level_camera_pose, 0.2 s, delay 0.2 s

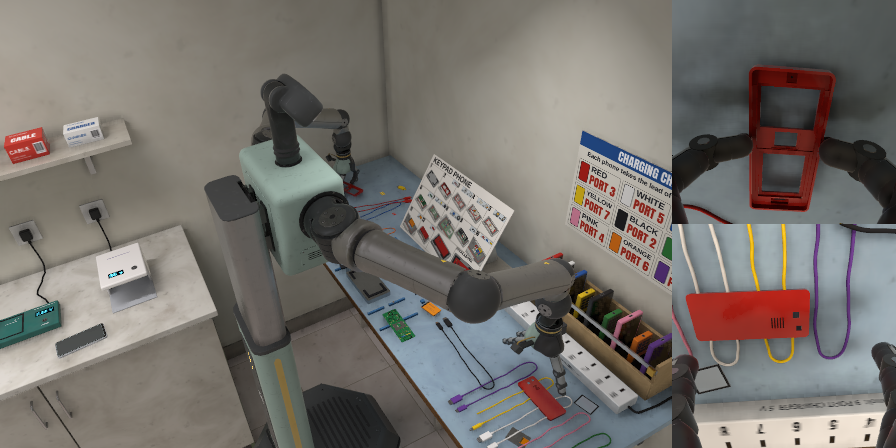R 401 1139 878, -1 100 1, -43 -1 90, 126, tips 0 -76 145, 23 103 129, 0 74 147, -23 103 129. L -78 1196 1897, -1 100 1, 71 0 70, 44, tips 0 33 130, 23 -91 138, 0 -29 131, -23 -91 138. Base. Camera 2066, -6 59 81, 99 10 0
R600785470499600501457499590126t500500500i500500500m500500500r500500500 L481799724499600501571500570044t500500500i500500500m500500500r500500500 B500500500

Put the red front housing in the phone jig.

R600785469i500499500r500499500 L481797724499600501571500570029t500496498i500507504m500506498r500511506
